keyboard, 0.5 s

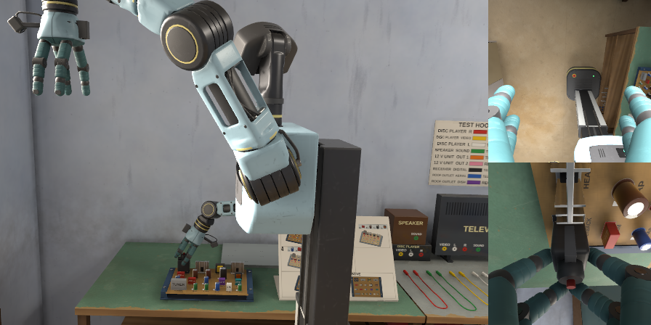R -220 615 1444, -52 85 -3, 2 -3 -100, 30, tips 18 -23 131, 19 24 132, -19 6 126, -19 -8 127. L -338 -1 768, 0 100 0, -4 0 100, 112, tips 19 66 131, 19 -66 131, -19 -66 131, -19 66 131. Base. Camera 702, 1 17 99, 100 -3 0

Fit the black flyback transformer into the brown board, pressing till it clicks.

R> f5 x15 thumb 0 -1 0 index -1 2 1 middle 0 1 1 ring 0 -2 1
